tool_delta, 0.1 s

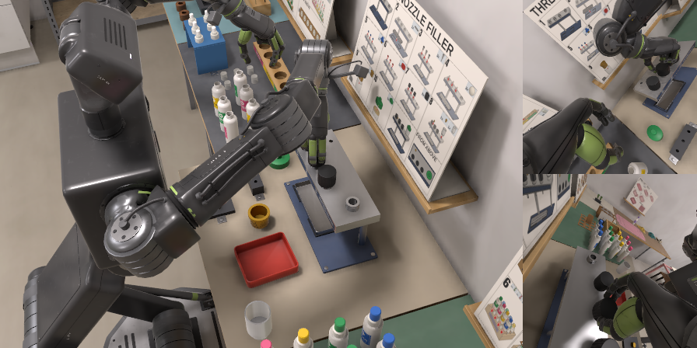R 83 933 915, 1 100 0, -13 0 -99, 33, tips 17 22 124, 24 69 125, 6 70 126, -10 43 56, -22 42 51. L -46 835 1147, -1 100 0, -100 -1 8, 46, tips 16 -16 124, 24 -77 126, 6 -77 125, -10 -40 66, -21 -39 60. Base. Camera 1151, -4 74 67, 100 5 0

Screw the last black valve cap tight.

R500500499500500500485t501513497i499493499m500493498r500500500l500500500 L500500500500500500501t500500500i500500500m500500500r500500500l500500500 B500500500
